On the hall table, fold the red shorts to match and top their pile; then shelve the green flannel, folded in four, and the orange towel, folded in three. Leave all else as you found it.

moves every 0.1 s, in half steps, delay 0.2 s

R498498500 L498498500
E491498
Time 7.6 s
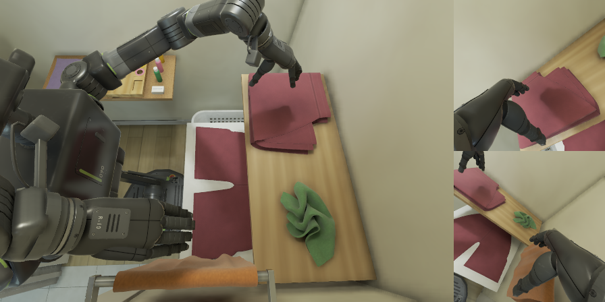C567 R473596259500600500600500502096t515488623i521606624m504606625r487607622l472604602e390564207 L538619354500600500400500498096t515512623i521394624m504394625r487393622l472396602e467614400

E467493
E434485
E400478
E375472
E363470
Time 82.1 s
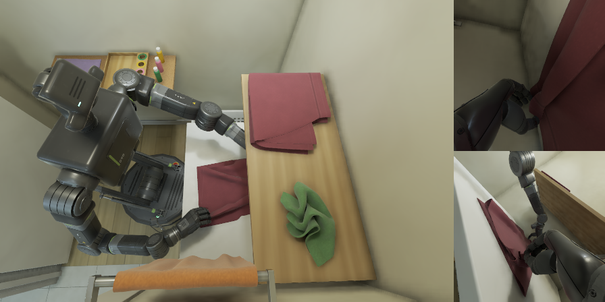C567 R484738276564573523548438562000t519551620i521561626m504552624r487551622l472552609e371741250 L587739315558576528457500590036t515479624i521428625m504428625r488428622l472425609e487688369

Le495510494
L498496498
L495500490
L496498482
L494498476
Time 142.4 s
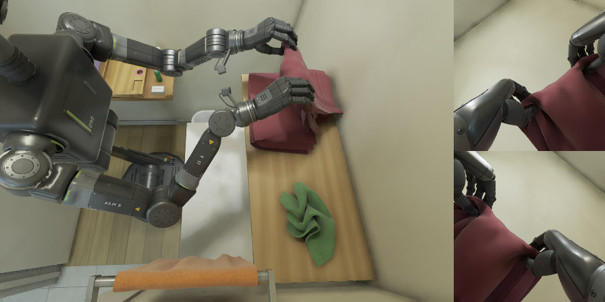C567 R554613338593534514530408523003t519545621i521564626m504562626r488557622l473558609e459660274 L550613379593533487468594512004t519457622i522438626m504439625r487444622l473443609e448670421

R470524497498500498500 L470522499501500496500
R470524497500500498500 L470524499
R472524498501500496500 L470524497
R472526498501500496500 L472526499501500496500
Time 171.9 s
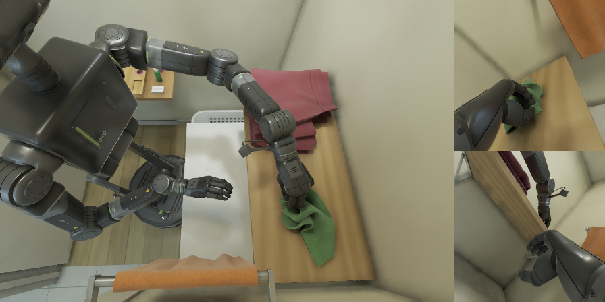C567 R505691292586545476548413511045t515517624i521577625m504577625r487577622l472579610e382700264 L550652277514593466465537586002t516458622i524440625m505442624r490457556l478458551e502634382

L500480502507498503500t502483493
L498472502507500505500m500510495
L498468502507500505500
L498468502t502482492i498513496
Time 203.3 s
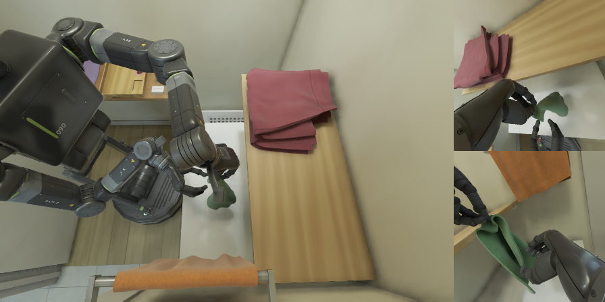C567 R487683299590543503506495400030t515524624i521569625m504569625r487570622l472572610e383697285 L500651295476596489413473458000t515455623i526443626m505454621r490457556l478458551e465612364

R514522502e507498495
R507526503e501500494
R505528503e497502496
R501528504e494502501
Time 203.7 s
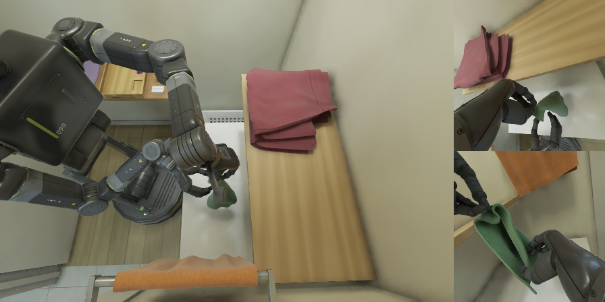C567 R492688299590542503506495400030t515524624i521569625m504569625r487570622l472572610e384697285 L500651295476596489413473459000t515455623i526443626m505454621r490457556l478458551e465612364

R501526504e494502501
R499520504e496502501
R498516502e496502501
Re498500498
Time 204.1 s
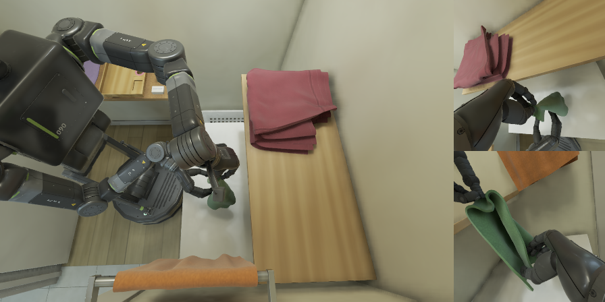C567 R493693300590542503506495400030t515524624i521569625m504569625r487570622l472572610e383697285 L500651295476596489413473459000t515455623i526443626m505454621r490457556l478458551e465612364

hold
R498498502
hold
hold
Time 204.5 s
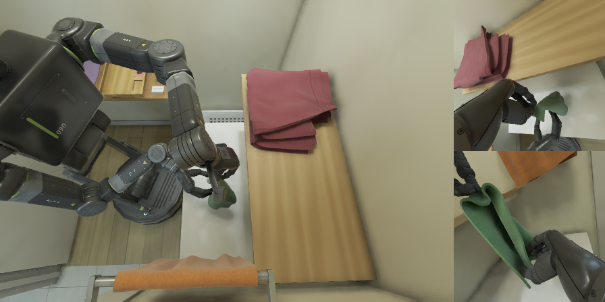C567 R493695300590543503506495400030t515524624i521569625m504569625r487570622l472572610e383697285 L500651295476596489413473458000t515455623i526443626m505454621r490457556l478458551e465612364

hold
hold
hold
hold
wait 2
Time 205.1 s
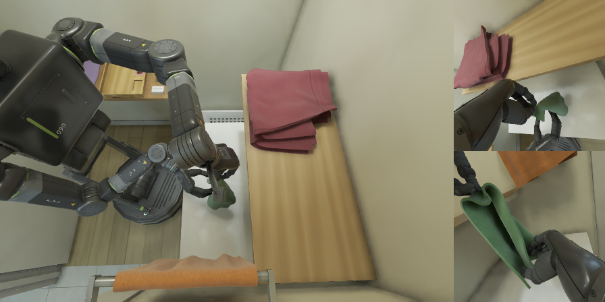C567 R493695300590543503506495400030t515524624i521569625m504569625r487570622l472572610e383697285 L500651295476596489413473459000t515455623i526443626m505454621r490457556l478458551e465612364

hold
hold
hold
Rt500501500r500499500
R498498502t500505500i500496500m500495500r500495500l500495500e505498495
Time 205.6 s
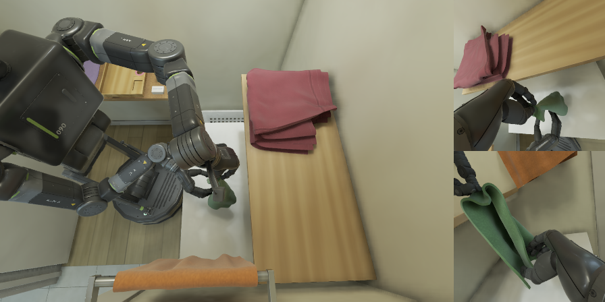C567 R493695300590543503506495400030t515524624i521569625m504569625r487570622l472572610e383697285 L500651295476596489413473459000t515455623i526443626m505454621r490457556l478458551e465612364

R499498506i500493500e508496490
R499498506t500505500i500496500m500495500r500495500l500494500
R499498504t500504500i500496500m500495500r500495500l500495500
R499498504t500503500i500496500m500496500
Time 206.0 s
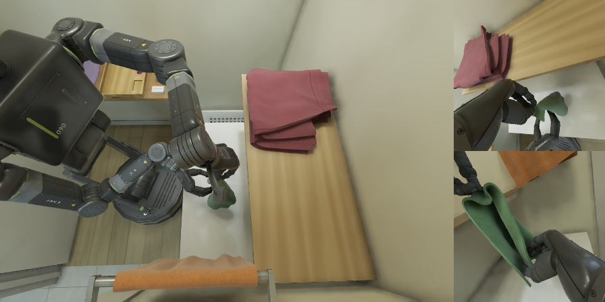C567 R493695301590543503506495400021t515529624i521565625m504565625r487565622l472567610e384697284 L500651295476596489413473459000t515455623i526443626m505454621r490457556l478458551e465612364

Rt501503500i500498500m500499500r500495500l501496500
Rt501511497i500494499m500497499r500495500l501495500
Rt500503500i500496500m500495500l500494500
Rt500502500r500495500l500494500
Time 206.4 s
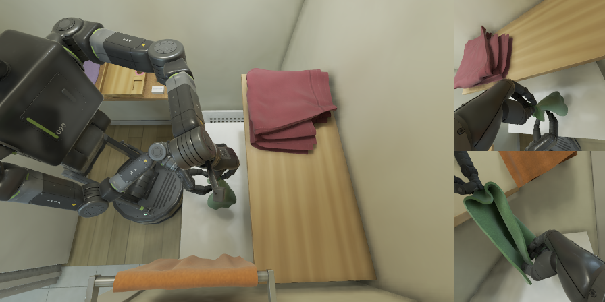C567 R493695302590543503506495400014t515532624i521561625m504561625r487560622l472562610e384697284 L500651295476596489413473459000t515455623i526443626m505454621r490457556l478458551e465612364

Rt499499502i500497501m500496501r500495500l500494500
Rt500502501i500496500m500495500r500495500l500494500
Rt500504500i500495500m500495500r500494500l500494499
Rt500506500i500494500m500494500r500494500
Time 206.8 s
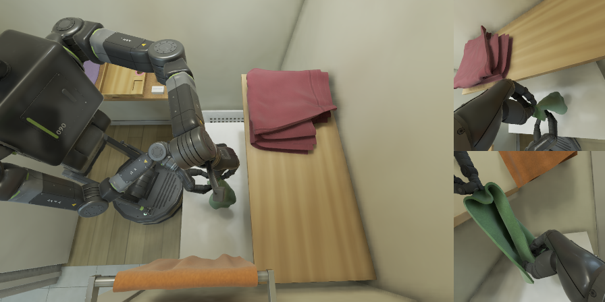C567 R493695302590543503506495400005t515536624i521557626m504556626r487554622l472554610e384697284 L500651295476596489413473459000t515455623i526443626m505454621r490457556l478458551e465612364

Rt500506500i500494500m500494500
Rt500507499i500493498m500494499l500499500
Rt501511497i500493498m500496498
Rt502522492i499487495m501493496
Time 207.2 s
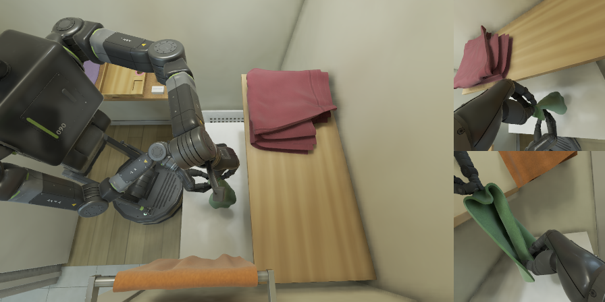C567 R493695302590543503506495400000t515537626i521553626m504551627r487548622l472550609e384697284 L500651295476596489413473458000t515455623i526443626m505454621r490457556l478458551e465612364

Rt503532485i498482492m501490494
Rt504534484i497481492
Rt504533485
hold
hold
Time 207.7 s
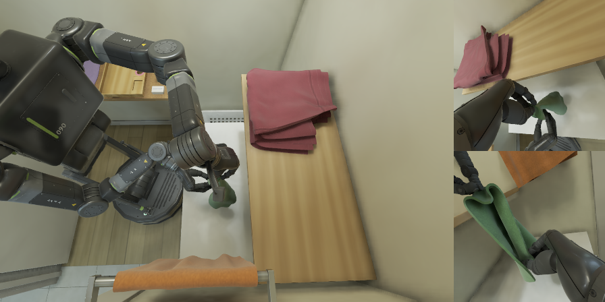C567 R493695302590543503506495400000t515539625i522552626m502550626r487547622l472549609e384697284 L500651295476596489413473458000t515455623i526443626m505454621r490457556l478458551e465612364

Rt503533485i496481492m503490495
hold
hold
hold
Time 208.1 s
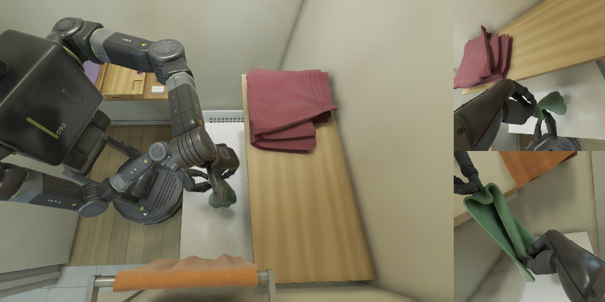C567 R493695302590543503506495400000t516539625i523551626m504550626r487547622l472549609e384697284 L500651295476596489413473458000t515455623i526443626m505454621r490457556l478458551e465612364

Rm500489494
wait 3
R498496500500498500500 L495496507500502498500
R498494498498494500500 L494496513e505488519
R496490499494490501500 L494498523500504498500e509484531
R496488499490486504500 L493498530500506498500e511490541
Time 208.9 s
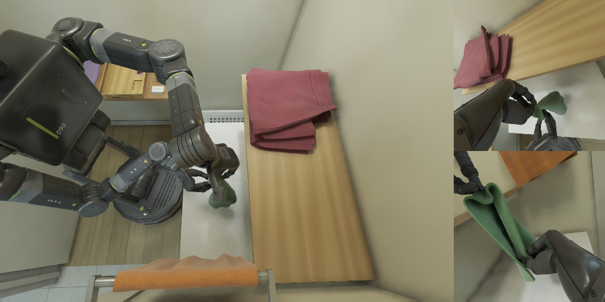C567 R493695302590543504507495400000t516539625i523551626m504550627r487547622l472549609e384697284 L500651296476597489412474459000t515455623i526443626m505454621r490457556l478458551e465611366

R498484500489484504500 L490496536499508496500e514498546
R500486498489482504500 L491498540499508496500e513494551
R498484498489480504500 L491498542499510496500e510484557
R495484497487480506500 L489498542499510496500e508484557
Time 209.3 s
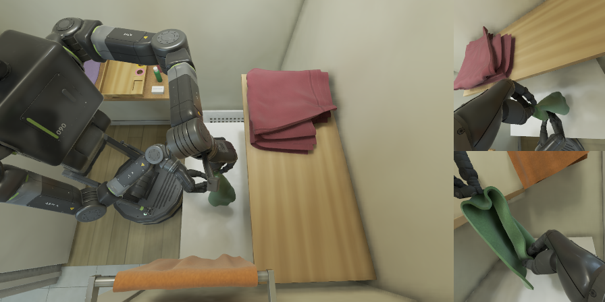C567 R492693301589545510517489402000t516539625i523551626m504550626r487547622l472549609e383696278 L499651302478597490410476463000t515455623i526443626m505454621r490457556l478458551e468609375

R496484499487480506500 L487498541499510496500
R498484498489480504500 L488498539499510496500
R498484498489480504500 L490498538499510496500
R496484499487480504500 L490498536499508496500
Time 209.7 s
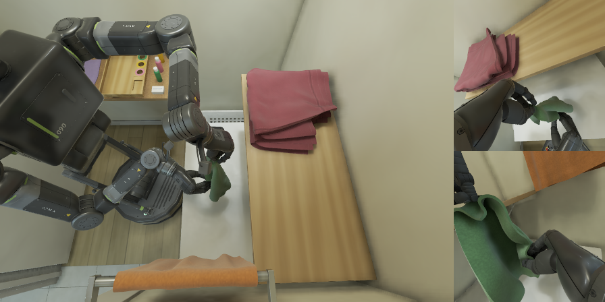C567 R492691301585550517529482406000t516539625i523551626m504550626r487547622l472549609e383696273 L497651309480598490408478469000t515455623i526443626m505454621r490457556l478458551e469607384

R496484499487480506500 L490498536499508496500
R495486497487480506500 L490500536499510496500
R497484496489480504500e507482456 L490500534499510496500
R496486499489480504500 L489500532499510496500
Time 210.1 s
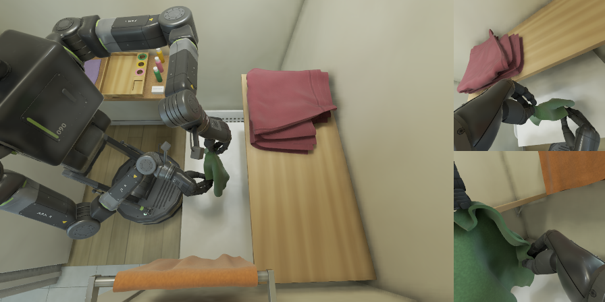C567 R492688301580555525544475414000t516539625i523551626m504550626r487547622l472549609e383693264 L496651318483598491405481475000t515455623i526443626m505454621r490457556l478458551e470608395

R496486499487480506500 L489498530499510496500
R496486499487480506500 L491498530499510496500
R497484496489480504500 L491498528499510496500
R495486497489480504500 L490500526499508496500
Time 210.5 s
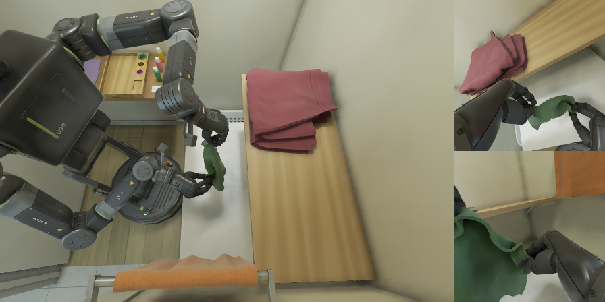C567 R491686301575560530555470422000t516539625i523551626m504550626r487547622l472549609e384690258 L494652324485598491403483482000t515455623i526443626m505454621r490457556l478458551e470609402

R496486499487480504500 L490500524499508496500
R496488499486482502500 L490500522497508496500
R496492499490488502500 L493500516498506498500
hold
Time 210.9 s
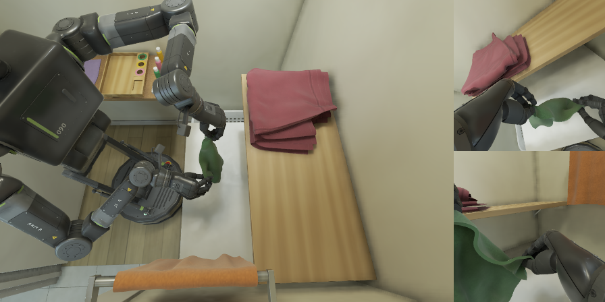C567 R490684301568565534566466433000t516539625i523551626m504550626r487547622l472549609e385686250 L493652329487599492402486488000t515455623i526443626m505454621r490457556l478458551e469610409

hold
hold
hold
hold
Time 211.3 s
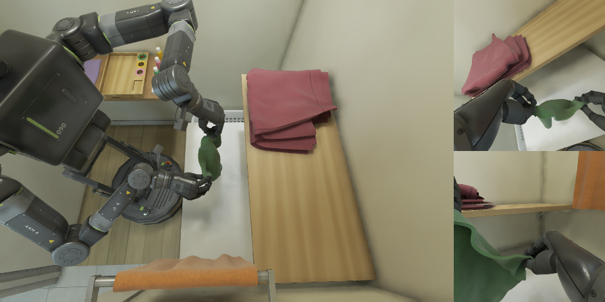C567 R490683301566567535570464438000t516539625i523551626m504550626r487547622l472549609e386684248 L492652331488599491401487490000t515455623i526443626m505454621r490457556l478458551e469611412

L498498498
hold
hold
hold
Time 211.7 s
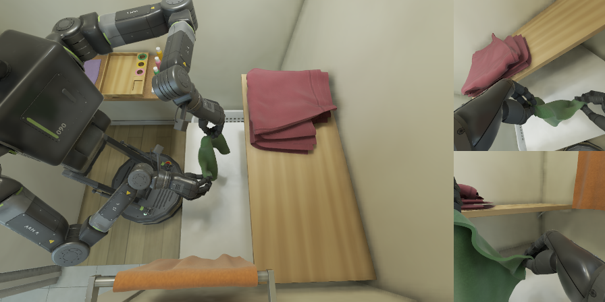C567 R490683301566567535570464438000t516539625i523551626m504550626r487547622l472549609e386684248 L492652331488599491401487490000t515455623i526443626m505454621r490457556l478458551e469611411

hold
hold
hold
R498494500494494499500 L496502511499504496500
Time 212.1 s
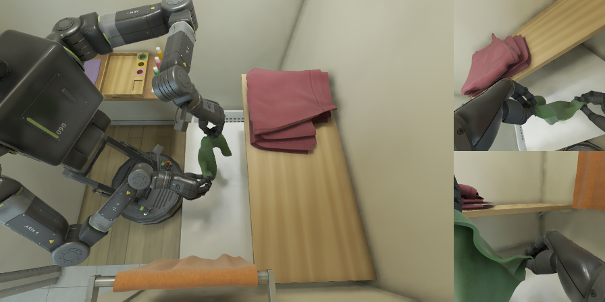C567 R490683301566567535570464438000t516539625i523551626m504550626r487547622l472549609e386684248 L492652331488599491401487490000t515455623i526443626m505454621r490457556l478458551e469611411

R498490502486488498500 L493506519497508494500e493502530
R496488501481486497500 L490512526497510494500e490504538
R494488501481486497500 L490514524497510496500
R492490499484484499500 L490520522497510496500
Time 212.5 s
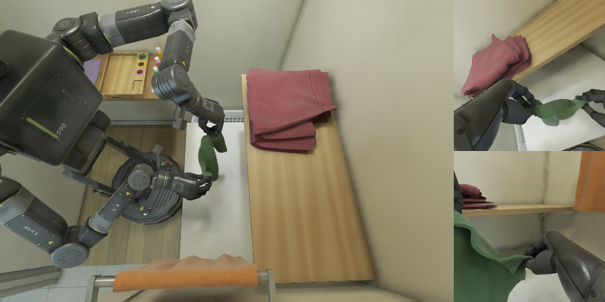C567 R490683301565568534572461442000t516539625i523551626m504550626r487547622l472549609e386683246 L492653332489599491401488493000t515455623i526443626m505454621r490457556l478458551e468611414

R493488497484482499500 L491522520495510497500
R493490497482484499500e505472469 L491526520495510495500
R494488499481484497500e507472470 L491528518495510495500
R492488501483484497500e503474473 L491530518497510494500
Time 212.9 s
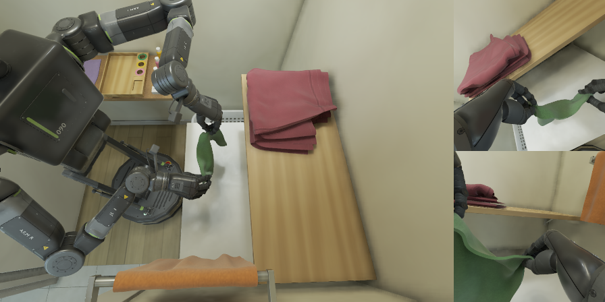C567 R489681301562572532577454456000t516539625i523551626m504550626r487547622l472549609e387679241 L491657337491599489400491500000t515455623i526442626m505454621r490457556l478458551e466613421

R492490499484484499500 L491532518497510496500
R492490499482484499500 L491534518497510496500
R492492499481484497500 L491536516495510495500
R492490499481482497500 L493538516495510495500
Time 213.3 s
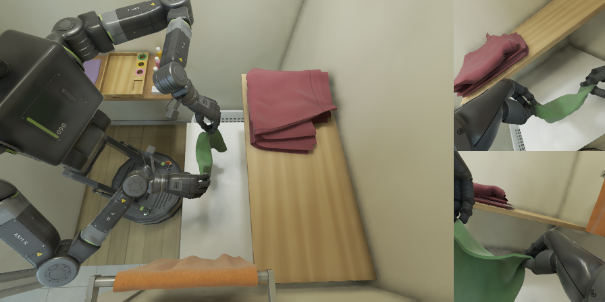C567 R488679301560575530580448470000t516539626i523551626m504550626r487547622l472549609e387674236 L489664341494599487400495507000t515455623i526442626m505454621r490457556l478458551e464617428

R492490499483484497500 L492538514495510495500
R492492499486486498500 L492534512497508496500
R492494499487488498500 L493530509497506496500
R494494499490490500500 L495522505497506496500
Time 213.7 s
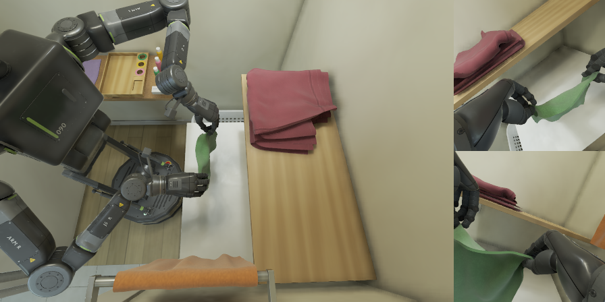C567 R487678300558577527582444487000t516539626i523551626m504549626r487547622l472549609e388669231 L488672344496599484401498514000t515455623i526442626m505454621r490457556l478458551e461622434

R496496499492494499500 L494516503
R496496499496496499500
hold
hold
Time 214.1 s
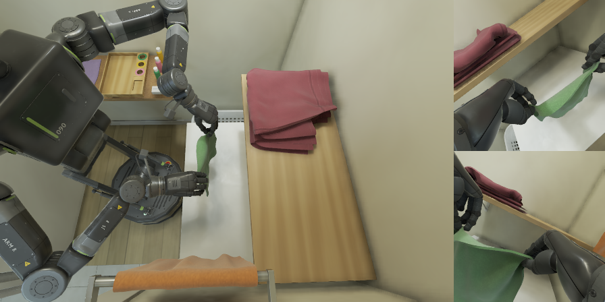C567 R486678300556579524582443496000t517539626i523551626m504549626r487547622l472549609e388666229 L488677345497598483402500518000t515455623i526442626m505454621r490457556l478458551e459625437

hold
hold
hold
L498498500
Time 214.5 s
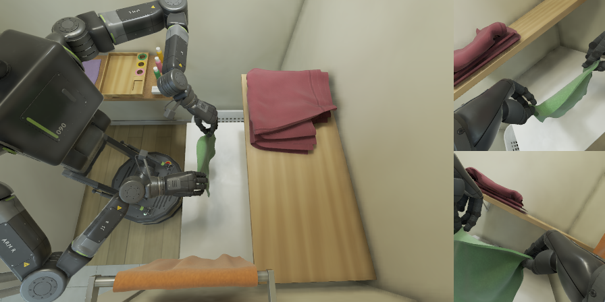C567 R486677300556579525582442498000t517539626i523551626m504549626r487547622l472549609e388665228 L487677345497598483402500518000t515455623i526442626m505454621r490457556l478458551e459626437

hold
hold
hold
hold
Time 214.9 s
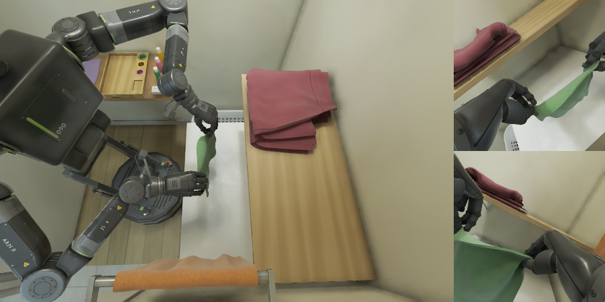C567 R486677300556579525582442497000t517539626i523551626m504549626r487547622l472549609e388665228 L488677345497598483402500518000t515455623i526442626m505454621r490457556l478458551e459626437

hold
hold
hold
hold
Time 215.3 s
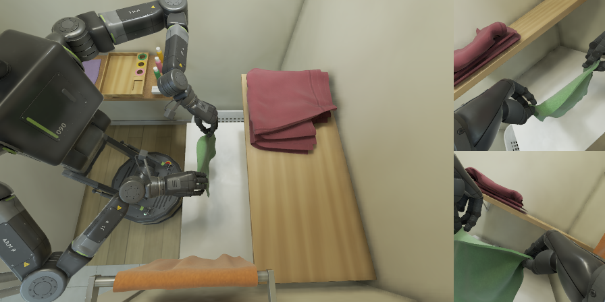C567 R486677300556579525582442497000t517539626i523551626m504549626r487547622l472549609e388665228 L488677345497598483402500518000t515455623i526442626m505454621r490457556l478458551e459626437

hold
hold
hold
hold
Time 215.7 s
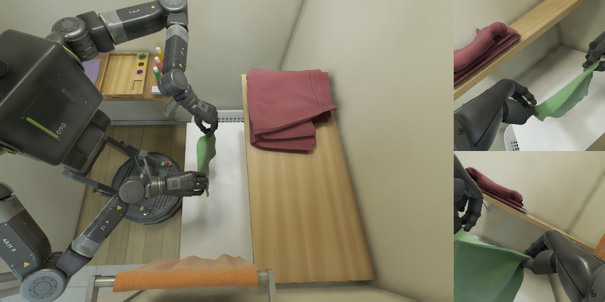C567 R486677300556579525582442497000t517539626i523551626m504549626r487547622l472549609e388665228 L488677345497598483402500518000t515455623i526442626m505454621r490457556l478458551e459626437

hold
hold
hold
hold
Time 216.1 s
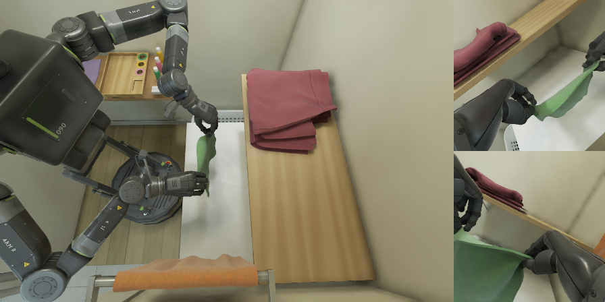C567 R486677300556579525582442497000t517539626i523551626m504549626r487547622l472549609e388665228 L488677345497598483402500518000t515455623i526442626m505454621r490457556l478458551e459626437

hold
hold
hold
hold
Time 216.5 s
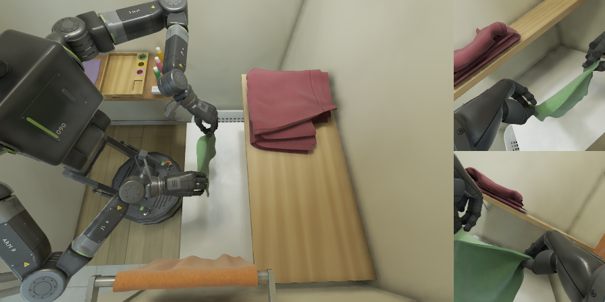C567 R486677300556579525582442497000t517539626i523551626m504549626r487547622l472549609e388665228 L488677345497598483402500518000t515455623i526442626m505454621r490457556l478458551e459626437

hold
hold
hold
hold
hold
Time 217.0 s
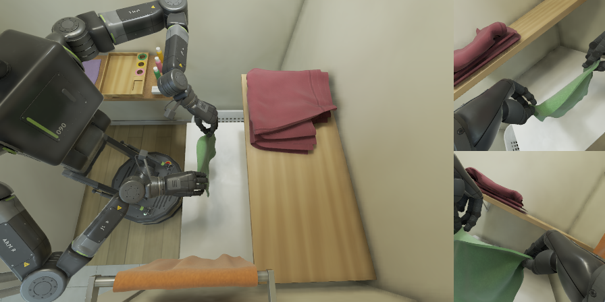C567 R486677300556579525582442497000t517539626i523551626m504549626r487547622l472549609e388665228 L487677345497598483402500518000t515455623i526442626m505454621r490457556l478458551e459626437

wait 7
R488502500 L488500500500500498500
R477506498 L478504500
R467510498498502500500 L467512500499500496500e499504504
R465516498 L467516500499502494500e498508500
R471526499498502502500 L472526501499500494500e498512502
R482534499498500502500 L482532501499500496500
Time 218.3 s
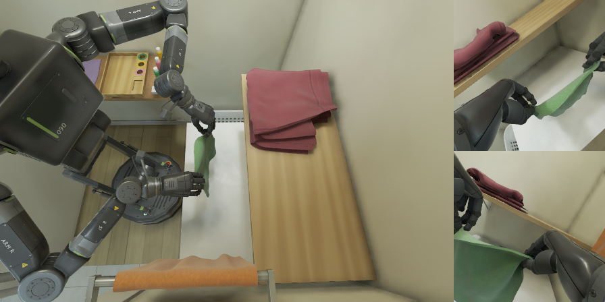C567 R481679300556579524582442497000t517539626i523551626m504549626r487547622l472549609e384667228 L483679345499598482402502518000t515455623i526442626m505454621r490457556l478458551e458627437

R502538500499500504500 L500540502
R518542499499500506500e508506509 L518542501502500498500
R529540501499500506500e518504513 L529544501
R533536500499500504500e521504515 L533538500
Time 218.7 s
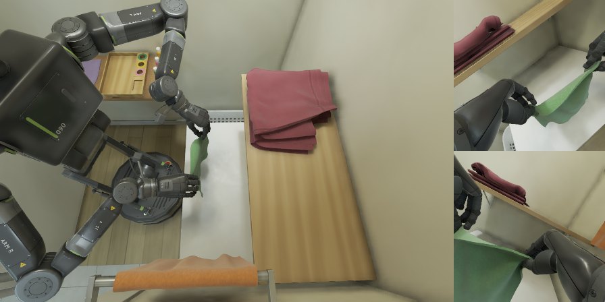C567 R479685300555580523583444497000t517539626i523551626m504549626r487547622l472549609e382669228 L481685345501598482402505519000t515455623i526442626m505454621r490457556l478458551e458629437

R537532502501500504500 L536530500
R541528501501500504500 L539528501
R543526501501500504500 L541526503
R543524501499500504500 L543526503
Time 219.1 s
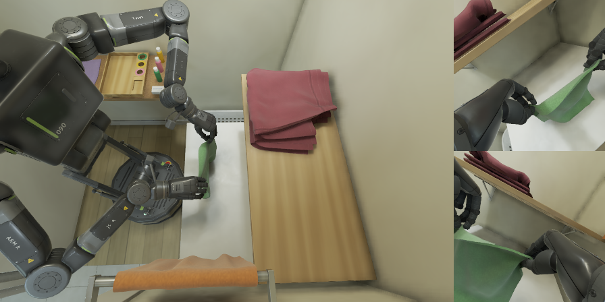C567 R486693300552582523585447497000t517539626i523551626m504549626r487547622l472549609e386670231 L488693345502598483402505519000t515455623i526442626m505454621r490457556l478458551e458633436

R541526501499500504500 L543526501
R540528499501500504500 L541528501
R538528499501500504500 L539528501
R539528501 L539528501e506508487
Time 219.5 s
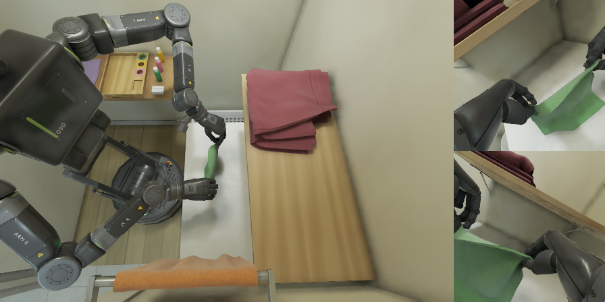C567 R495699300549584522587450498000t517539626i523551626m504549626r487547622l472549609e392671235 L497699346502598483402505519000t515455623i526442626m505454621r490457556l478458551e459635435

R539530501500500502500 L539530501e507506484
R539532501500500502500 L538530499
R536530500500500502500 L538530499
R536530500e529498525 L537530502
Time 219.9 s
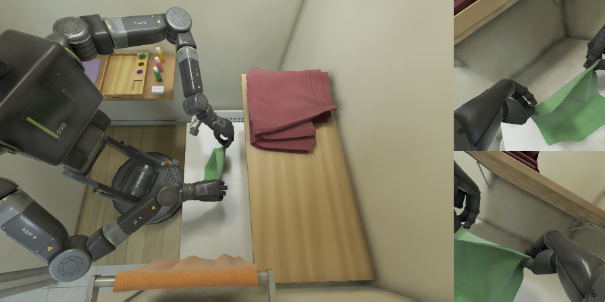C567 R503706300547585523588452497000t517539626i523551626m504549626r487547622l472549609e397672240 L505706346502598483402505519000t515455623i526442626m505454621r490457556l478458551e460637432

R536532500 L537530502
R535532500 L535532500
R530528499 L531528501
R526522499 L526524499
